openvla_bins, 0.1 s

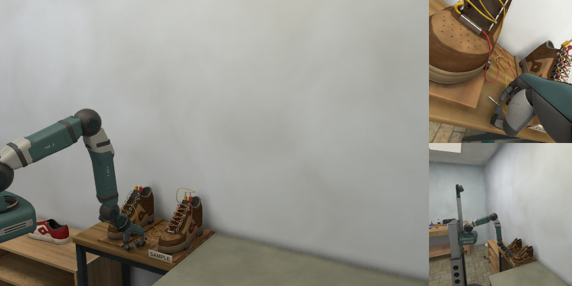R -323 437 1823, -1 97 25, 75 -16 64, 4, tips 17 33 106, 18 61 108, 6 43 74. Camera 876, 0 -97 -25

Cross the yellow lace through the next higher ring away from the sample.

128 128 128 128 128 128 0 128 132 128 128 124 128 128 128 128
